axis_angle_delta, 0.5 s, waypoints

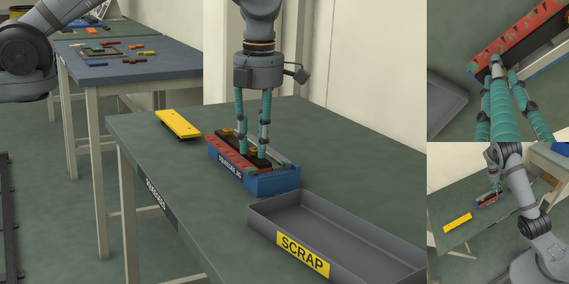R 650 -50 86, 0 0 -100, -7 100 0, 33. Base. Camera 181 -938 467, 36 86 -35, 92 -39 0

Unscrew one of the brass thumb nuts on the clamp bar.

position: 0.0 0.1 0.0; rotation: -0.01 0.00 1.00 43.5; gripper: 1.7
base: 0.0 0.0 0.0
